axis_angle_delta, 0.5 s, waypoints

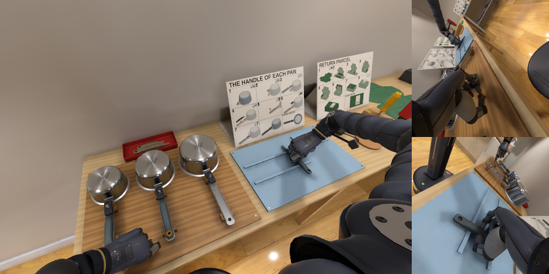R 385 -568 795, 6 3 -100, -1 100 3, 7, tips 18 31 106, 18 61 108, 7 43 72, -10 40 64, -21 40 58. L 295 88 821, 31 -6 -95, 1 100 -6, 5, tips 17 -32 107, 18 -59 108, 7 -45 63, -10 -43 56, -22 -42 51. Base. Head -23 46. Camera 125 -32 1402, 64 -27 -72, -39 -92 0

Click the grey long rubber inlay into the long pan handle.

right position: 0.0 0.0 0.3; rotation: -0.46 -0.88 -0.08 0.5; gripper: 0.0; thumb: 0.1 0.8 -0.4; index: 0.2 -0.9 -0.4; middle: 0.0 0.0 -0.6; ring: 0.0 0.0 -0.6; little: 0.1 0.1 -0.4
left position: 0.0 0.0 0.0; rotation: -0.33 0.84 0.43 0.4; gripper: 0.0; thumb: 0.0 -0.5 -0.3; index: 0.1 0.6 -0.3; middle: 0.0 0.0 0.0; ring: 0.0 0.1 0.0; little: 0.0 0.0 0.0
base: 0.0 0.0 -0.1
head: -0.1 0.0
